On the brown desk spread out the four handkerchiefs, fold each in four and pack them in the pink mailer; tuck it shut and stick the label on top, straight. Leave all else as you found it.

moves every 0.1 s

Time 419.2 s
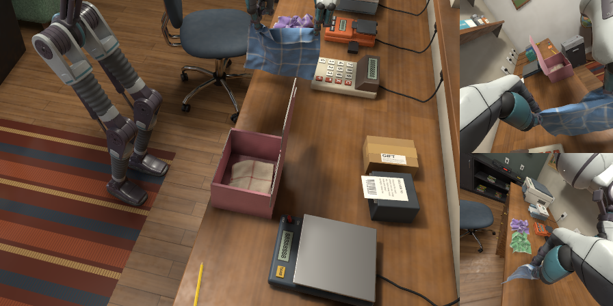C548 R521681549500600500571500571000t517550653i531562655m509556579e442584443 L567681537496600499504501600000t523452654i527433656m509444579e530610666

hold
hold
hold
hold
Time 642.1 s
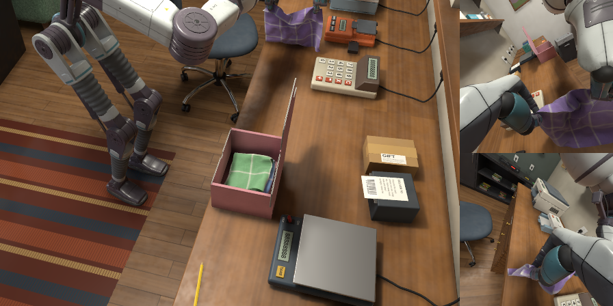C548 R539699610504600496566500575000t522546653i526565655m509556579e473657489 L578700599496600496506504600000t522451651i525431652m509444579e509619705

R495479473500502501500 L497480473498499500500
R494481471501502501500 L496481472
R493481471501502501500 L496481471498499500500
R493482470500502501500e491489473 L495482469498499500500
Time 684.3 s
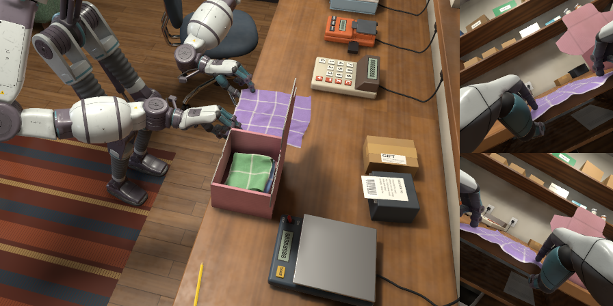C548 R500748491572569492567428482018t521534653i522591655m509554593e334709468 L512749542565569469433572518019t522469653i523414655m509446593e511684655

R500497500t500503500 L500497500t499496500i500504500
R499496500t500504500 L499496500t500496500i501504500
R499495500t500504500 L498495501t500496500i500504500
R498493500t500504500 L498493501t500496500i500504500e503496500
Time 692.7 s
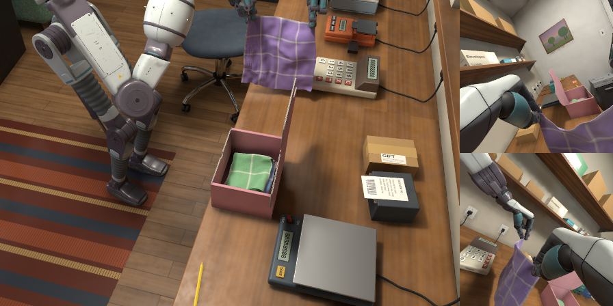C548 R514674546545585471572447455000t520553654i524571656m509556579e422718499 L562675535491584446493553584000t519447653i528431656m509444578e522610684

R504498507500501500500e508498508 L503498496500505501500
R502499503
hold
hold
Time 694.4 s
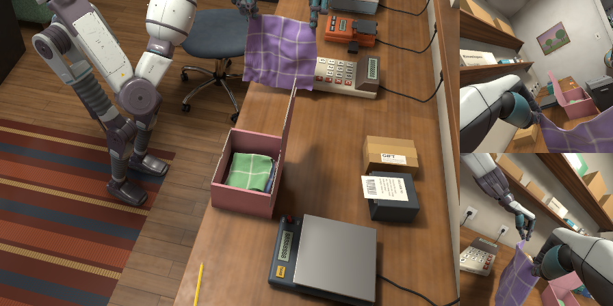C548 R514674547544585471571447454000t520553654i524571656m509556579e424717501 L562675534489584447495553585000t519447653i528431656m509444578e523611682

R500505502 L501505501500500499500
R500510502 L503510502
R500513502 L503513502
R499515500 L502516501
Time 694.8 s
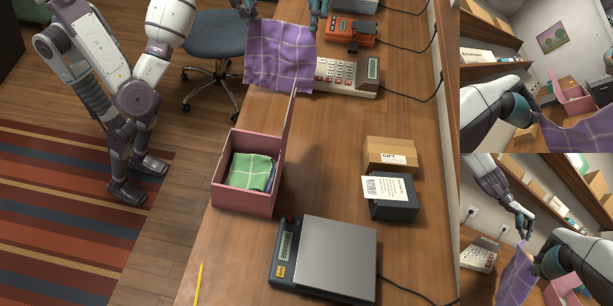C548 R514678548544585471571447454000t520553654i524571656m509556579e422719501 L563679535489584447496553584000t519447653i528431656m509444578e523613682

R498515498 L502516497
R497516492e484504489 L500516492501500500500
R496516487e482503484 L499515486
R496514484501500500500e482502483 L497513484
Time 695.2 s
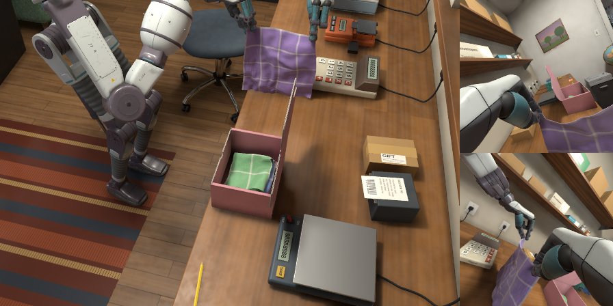C548 R513685544544585471571447454000t520553654i524571656m509556579e415720497 L563686531489584447496553585000t519447653i528431656m509444578e525617679

R496513484 L497513483
R496511484 L498511484
R495511484 L497512485
R495511484 L496511484
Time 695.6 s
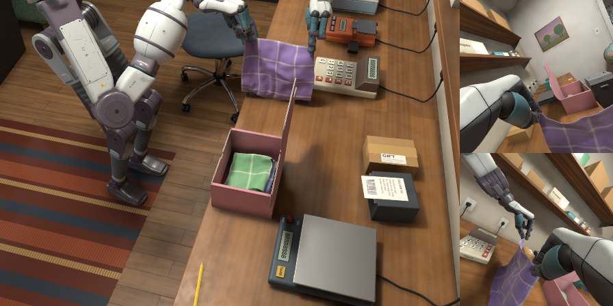C548 R511690537544585471571447454000t520553654i524571656m509556579e407721491 L562691524489584447496553585000t519447653i528431656m509444578e527620673

R496511484 L496511484
R496512484e483498483 L495512484
R496512484e483497482 L496511484
R496512484 L497512484
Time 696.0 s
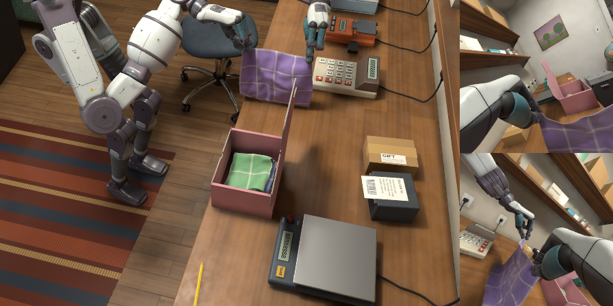C548 R509695530544585471571447454000t520553654i524571656m509556579e400721484 L559696517489584447496553585000t519447653i528431656m509444578e529624667

R496512484 L497512484
R496512485 L496512485
R496512484 L495512485
R496512484 L496512485
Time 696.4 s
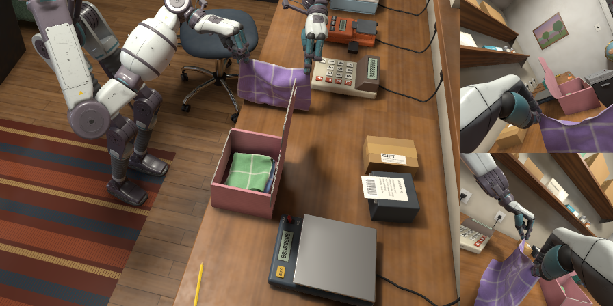C548 R508700524544585471571447454000t520553654i524571656m509556579e392720479 L558701511489584447496553585000t519447653i528431656m509444578e530628661

R495512484e483495484 L497512484
R496512484e484494484 L496512484
R496512484e483494486 L496512484
R496513486e483495488 L497512485
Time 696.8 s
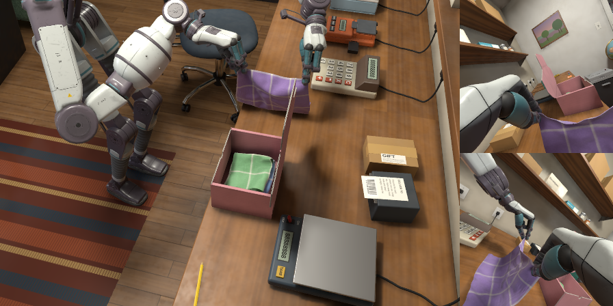C548 R506705517544585471571447454000t520553654i524571656m509556579e384718473 L556706504489584447496553585000t519447653i528431656m509444578e532632655

R496514488 L497515488
R498514490 L497515491
R499513493 L499513494
R499510496 L500510497
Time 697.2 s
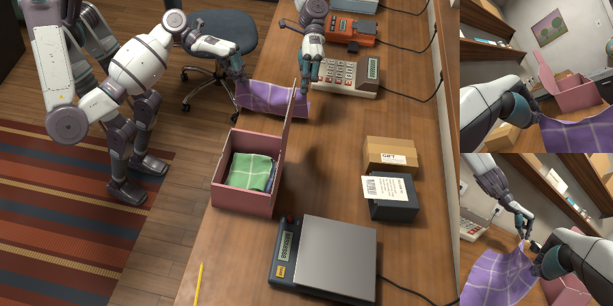C548 R505711513544585471571447454000t520553654i524571656m509556579e378717470 L555712501489584447496553585000t519447653i528431656m509444578e532637651

R499507498 L499506498
L500503499
hold
L500500500
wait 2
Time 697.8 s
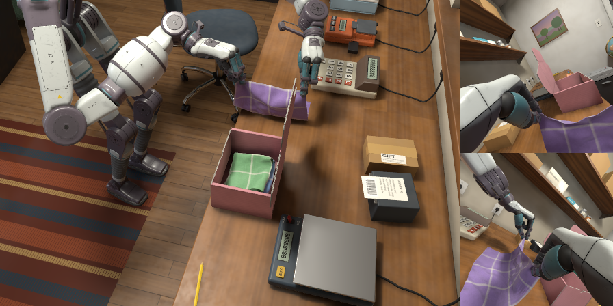C548 R505712513544585471571447454000t520553654i524571656m509556579e377717469 L555713500489584447496553585000t519447653i528431656m509444578e531639651

hold
R500500502 L501501502
R501501504 L501502504
R502502508 L503503508
R504503511 L504503511
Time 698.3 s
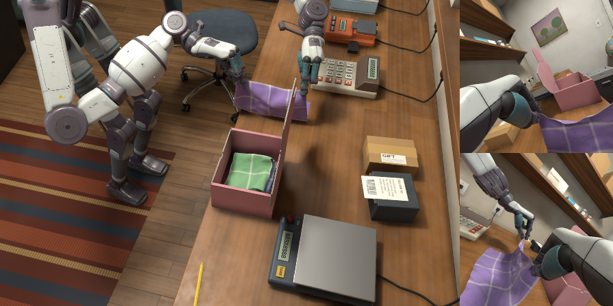C548 R505712515545585471571447454000t520553654i524571656m509556579e378718471 L556714502489584447496553585000t519447653i528431656m509444578e531639652

R505505514e508504509 L506505515500499500500
R505507515e508504509 L506507516
R505508516 L506508516
R504510515 L506510515
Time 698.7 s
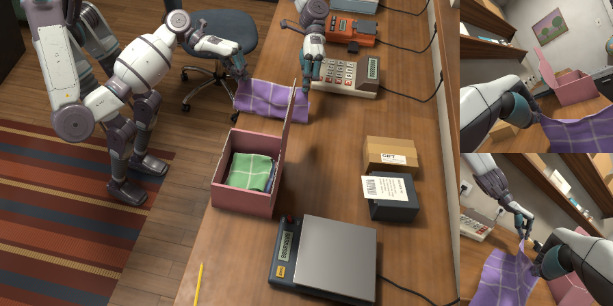C548 R507715521544585471571447454000t520553654i524571656m509556579e381720475 L558716508490584447495553585000t519447653i528431656m509444578e530641656

R504510515 L507511514
R504511515 L506511514
R504512513 L505512513
R504513512e504504507 L505513512
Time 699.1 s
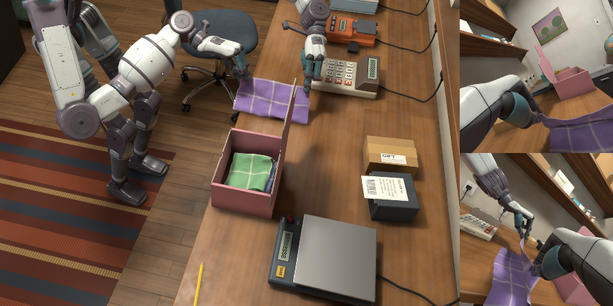C548 R509719527544585471571447454000t520553654i524571656m509556579e383722481 L561721514490584447495553585000t519447653i528431656m509444578e528644660

R504514512 L504513511
R504515511 L504514511
R504514511 L504515511
R503516510500499500500 L504516510
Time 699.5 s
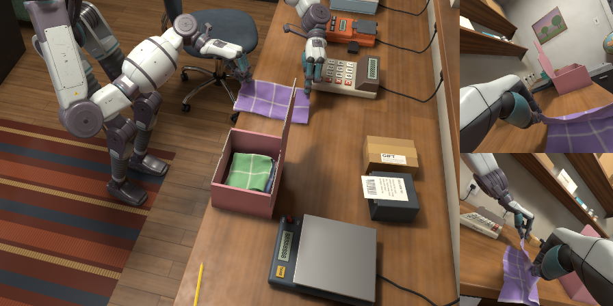C548 R511726531544585471571447454000t520553654i524571656m509556579e384724485 L563727518490584447495553585000t519447653i528431656m509444578e527647661

R502516509 L503517509
R501517508e499502505 L503517508
R501517508e500502505 L502517508
R502517507e499502505 L502517507
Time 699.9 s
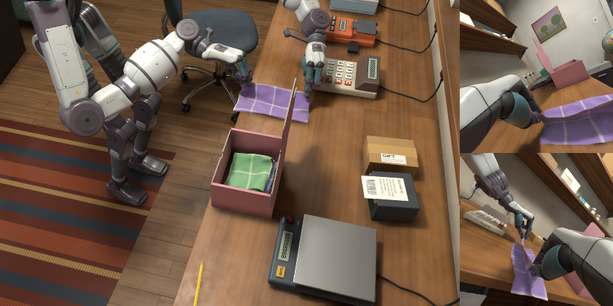C548 R512732535544585471571447454000t520553654i524571656m509556579e383725487 L564734522490584447495553585000t519447653i528431656m509444578e525652662

R501516506e498502506 L502516506
R501513505e499501504 L502513505
R500510503 L500510503
R501506501 L499506501
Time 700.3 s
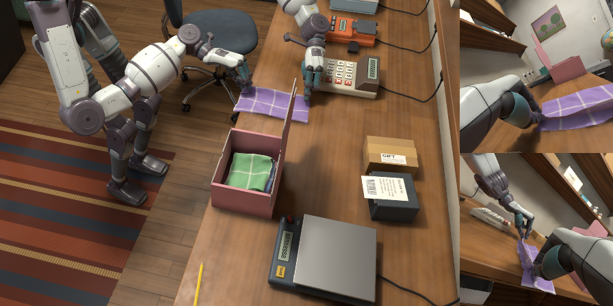C548 R513738537545585471571447454000t520553654i524571656m509556579e383726489 L565740524490584447495553585000t519447653i528431656m509444578e524656662

L500503500
R500500500
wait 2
L500500500
hold
R501500500t502512495i502485495m500500502 L500500499t503490496i499516494m500501503
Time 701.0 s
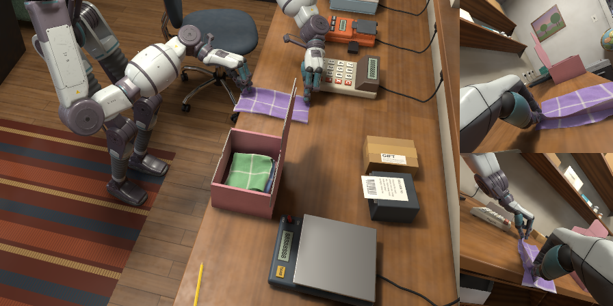C548 R513739537545585471571447454000t520553654i524571656m509556579e383726489 L565740524490584447495553585000t519447653i528431656m509444578e524656662

R502500500t502504498i502490498m500498508 L500500498t502496499i498509497m500502509
R504499501t501495499i500499499m500499509 L501499498t503506500i498500498m500501508
R504498503t501498499i500497499m500500507 L501498499t505503501i500503499m500501510
R503498506t501495499i500502499m500500507 L501498502t505507501i499499499m500500507
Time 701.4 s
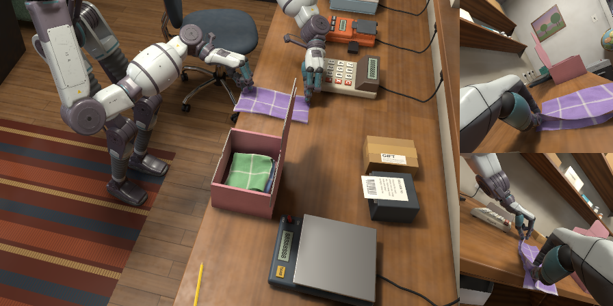C548 R514738538545585471571447454000t521548653i524569655m509555588e384726490 L565740524490584447495553585000t521452654i525432655m509446590e524656661

R501498508t501492500i499506500 L501499506t503508500i499494499
R500499509t501489500i499510500 L501499509t501511499i498490499
R499499509t500498500i500502500 L501499511t500500499i500499500
R498499508t500499500i500502500 L501499511t499500500i500499501
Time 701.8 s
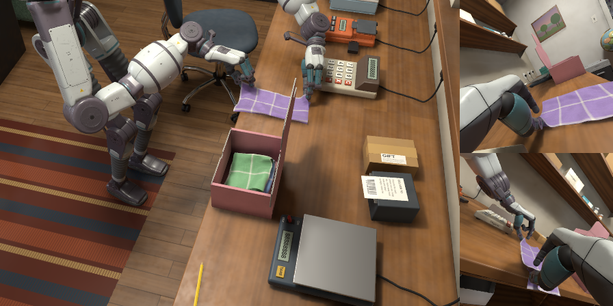C548 R514738542545585471571447454004t522540653i524575655m509554593e385727493 L565739527490584447495553585002t522458653i524426655m509446593e523655664

R498498508t499497500i499504500 L500498509t499502500i500498500
R497498508t500492500i499508500 L499497508t499507500i499492500
R497497508t500490500i499510500e503501504 L499497508t500510500i499490500
R497497508i499507500e503501503 L500497508t500509500i499491500
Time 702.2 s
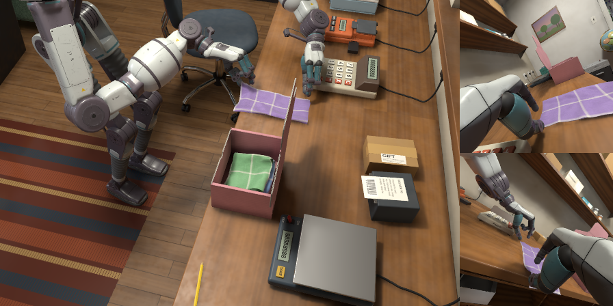C548 R513737545545585471571447454017t521532653i523584655m509554593e385728495 L565738531490584447495553585014t522466653i523418655m509446593e523654667

R497497507e502501504 L500497506
R497498505 L500498504
L499498502
R499500501
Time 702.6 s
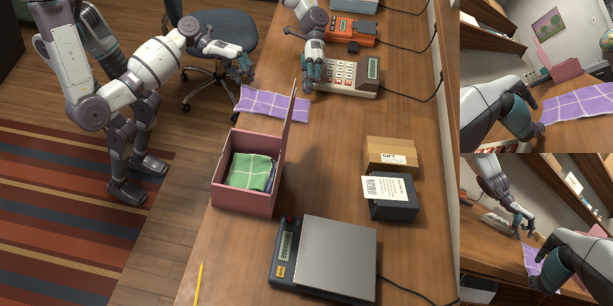C548 R512736547545585471571447454020t521530653i522586655m509554593e386728496 L565737533490584447495553585020t521470653i523414655m509446593e522653669

hold
R500500500
hold
hold
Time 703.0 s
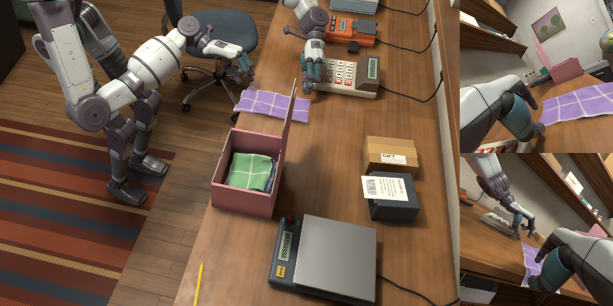C548 R512736547545585471571447454020t521530653i522586655m509554593e386728496 L565737533490584447495553585020t521470653i523414655m509446593e522653669

hold
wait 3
R499499497500499500500t500497500i500503500 L499497500500499500500t500503500i499497500
R498498492501497499500t500494501i499506500 L497492501500497500500t500506500i499494500
R496496484502495498500 L494485502500494500500
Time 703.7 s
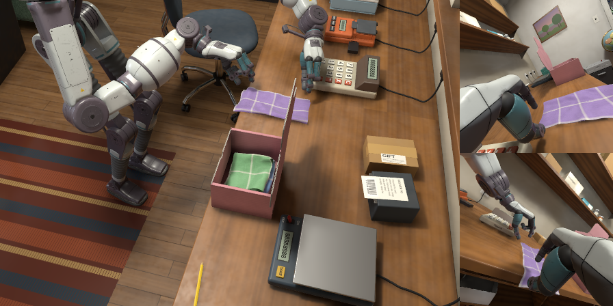C548 R512735545546585473572447456026t521526653i522590655m509554593e384728494 L564735533491584447492553585026t521474653i522410655m509446593e522652670

R494496478503492497500t500499500i499500500e483487463 L490480502499491501500
R492497474503490497500t500498500i500502500e478481453 L486478502499488501500
R492500471504489496500e474477449 L482480504499486501500
R491503469504488496500t500498500 L477482506499485501500
